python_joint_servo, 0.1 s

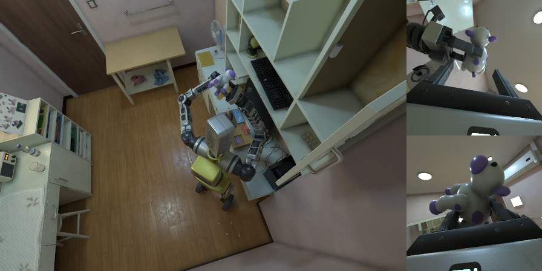R joints 82 -6 -29 102 -108 28 22, 313 121 826, -6 81 59, 98 17 -13, 68. L joints 95 44 -68 85 44 79 -9, 358 161 771, -58 -47 67, 8 78 62, 90. Torso joints 481. Base. Camera -306 -248 1632, 33 31 -89, 56 -83 -8
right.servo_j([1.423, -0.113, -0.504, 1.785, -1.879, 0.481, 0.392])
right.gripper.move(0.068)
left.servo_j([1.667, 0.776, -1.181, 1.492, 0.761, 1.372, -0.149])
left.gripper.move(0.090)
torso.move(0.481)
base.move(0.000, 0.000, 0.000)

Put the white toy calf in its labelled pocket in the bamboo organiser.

right.servo_j([1.424, -0.112, -0.503, 1.788, -1.882, 0.482, 0.396])
right.gripper.move(0.060)
left.servo_j([1.686, 0.770, -1.169, 1.519, 0.771, 1.328, -0.157])
base.move(0.000, 0.000, 0.001)
